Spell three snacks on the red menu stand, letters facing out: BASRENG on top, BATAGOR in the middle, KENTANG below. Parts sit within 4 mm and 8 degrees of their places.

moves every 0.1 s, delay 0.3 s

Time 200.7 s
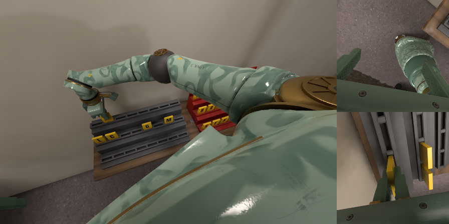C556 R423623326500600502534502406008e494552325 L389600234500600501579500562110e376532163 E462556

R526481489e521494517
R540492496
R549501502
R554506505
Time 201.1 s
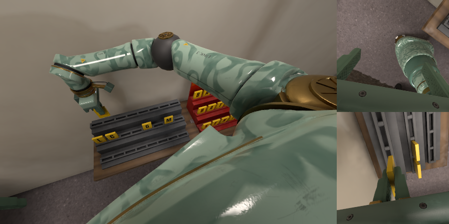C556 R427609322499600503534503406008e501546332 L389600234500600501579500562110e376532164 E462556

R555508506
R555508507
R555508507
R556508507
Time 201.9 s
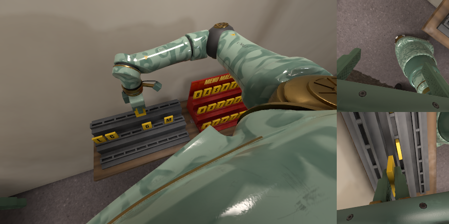C556 R472613326499600501534502406008e545547344 L389600234500600501579499562110e376532163 E462556

R556508507
R555507507500500499500
R554507507
R554507507
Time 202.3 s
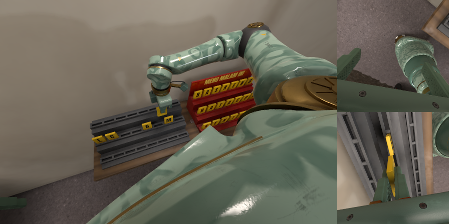C556 R496616328499600501534501406008e569546340 L389600234500600501579500562110e376532163 E462556

R554507506
R554507506
R554507506
R553506507500500499500
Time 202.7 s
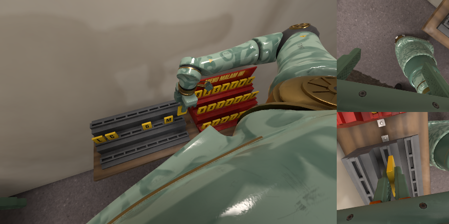C556 R520620331500600501534501406008e592542328 L389600234500600501579500562110e376532163 E462556

R553506507
R554507507
R554507506e521488465
R554507506e517491467
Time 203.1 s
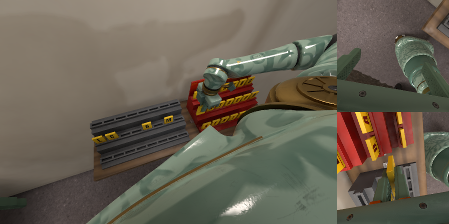C556 R544623334500600500534500406008e608536312 L389600234500600501579500562110e376532163 E462556

R553507507e513492471
R553507507
R553507507
R554507507
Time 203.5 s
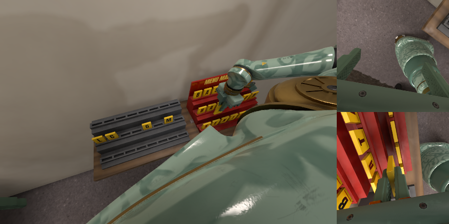C556 R568626337501600500534500406008e616531297 L389600234500600501579500562110e376532163 E462556

R554507506e504497487
R553507506e503502491
R552508507e502503495
R551509509e501507499
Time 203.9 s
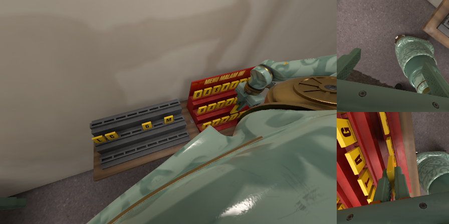C556 R592629339501600499534499406008e618527290 L389600233500600501579500562110e376532163 E462556

R543511512
R528514516
R513522517500500500500
R502531515
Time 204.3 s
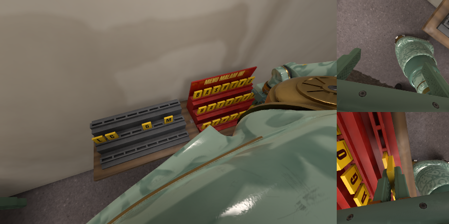C556 R615634343501600499534499406008e618531290 L389600234500600501579500562110e376532164 E462556

R497530510
R498523504
R499513500
R499505500e497500507
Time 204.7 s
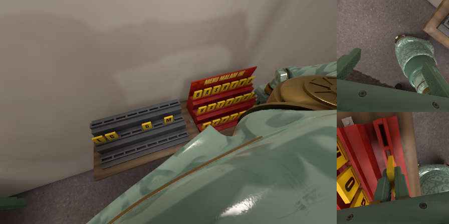C556 R620645349501600499534498406008e614537301 L389600233500600501579500562110e376532163 E462556

R500501500500501500500e498498504
hold
hold
hold
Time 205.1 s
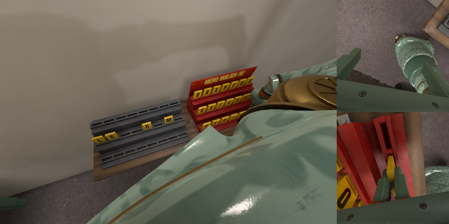C556 R619649350501600499534499406008e612538305 L389600234500600501579500562110e376532164 E462556

R500499499500500499500
R500501500
R500504500
R500505500e496500510
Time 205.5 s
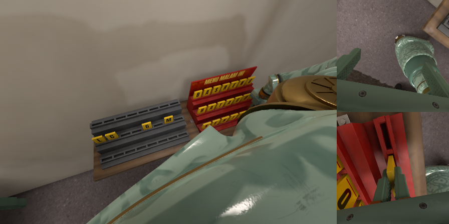C556 R620649350501600499534499406008e612538305 L389600234500600501579500562110e376532163 E462556

R500505500
R499506499
R500506499
R500505500
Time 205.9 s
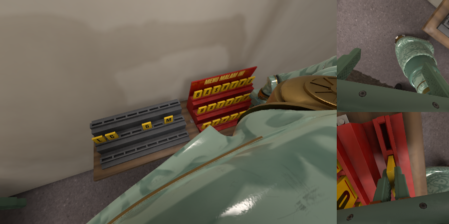C556 R620651350502600499534498406008e610538308 L389600234500600501579500562110e376532163 E462556

R500504500
R500503500
hold
hold
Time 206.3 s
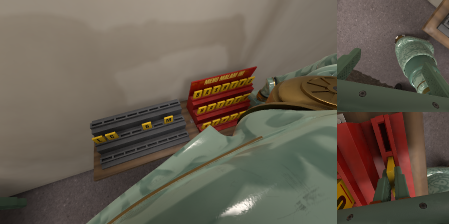C556 R619654350502600499534499406008e609539310 L389600234500600501579500562110e376532164 E462556

R500500500500500500500
hold
hold
hold
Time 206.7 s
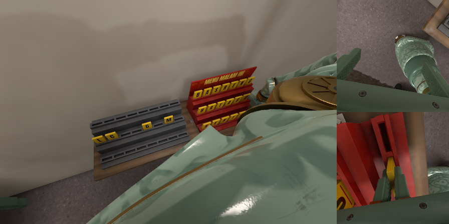C556 R620654350502600499534499406008e609539310 L389600234500600501579500562110e376532164 E462556

R500500500500500500515
hold
hold
R500494499
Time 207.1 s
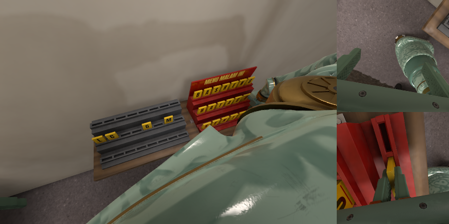C556 R620654350502600499533499406023e609539310 L389600234500600501579500562110e376532164 E462556

R500485499499500500500
R498473499
R495464499500499500500
R484464497
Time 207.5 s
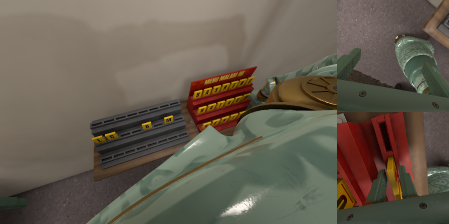C556 R619651350502600499533498406023e611538307 L389600234500600501579500562110e376532163 E462556

R468471494
R456482491
R450490490
R447494489499500500500
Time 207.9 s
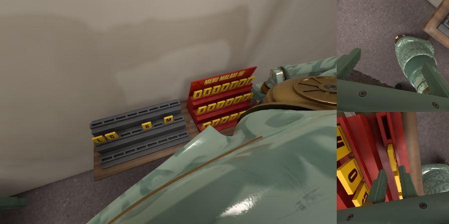C556 R614638349502600499534499406023e615532300 L389600234500600501579500562110e375532164 E462556

R447495489
R446496489500500500500
R446495489e495508512
R447495489e494510514
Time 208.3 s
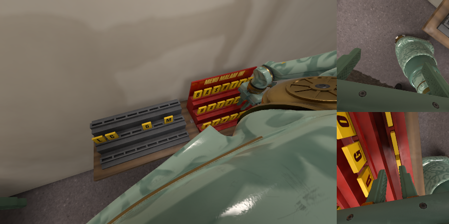C556 R589634344502600499534498406023e614528300 L389600234500600501579500562110e376532164 E462556

R448495489e491512518
R448495489
R447495489500500501500
R447496489
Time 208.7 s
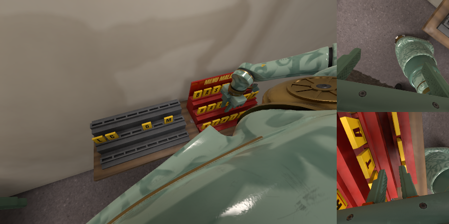C556 R565632340502600500534499406023e611532307 L389600234500600501579500562110e375532164 E462556

R448496489
R448495489
R447495489
R447496489
